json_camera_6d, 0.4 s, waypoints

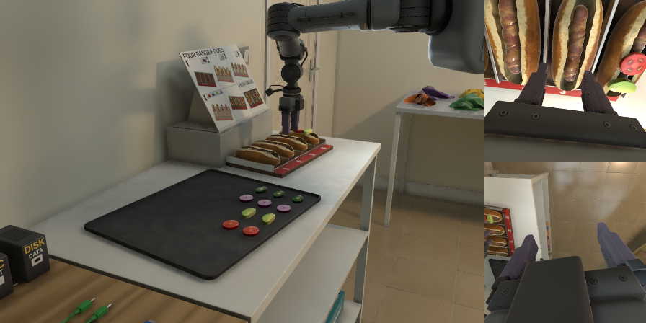R 719 -538 1608, 0 95 32, 97 7 -23, 94. L 179 -122 1701, 0 95 32, 60 -26 76, 52. Base. Camera 529, 0 -95 -32
{"right": {"position": [0.719, -0.538, 1.608], "rotation": [0.240, -0.310, 0.920, 0.971, 0.074, -0.229], "gripper": 0.094}, "left": {"position": [0.179, -0.122, 1.701], "rotation": [-0.803, -0.190, 0.564, 0.596, -0.261, 0.760], "gripper": 0.052}, "base": [0.000, 0.000, 0.000]}

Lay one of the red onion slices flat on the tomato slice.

{"right": {"position": [0.719, -0.538, 1.608], "rotation": [0.240, -0.311, 0.920, 0.971, 0.073, -0.229], "gripper": 0.094}, "left": {"position": [0.121, -0.076, 1.568], "rotation": [-0.772, -0.197, 0.604, 0.635, -0.246, 0.732], "gripper": 0.052}, "base": [0.000, 0.000, 0.000]}
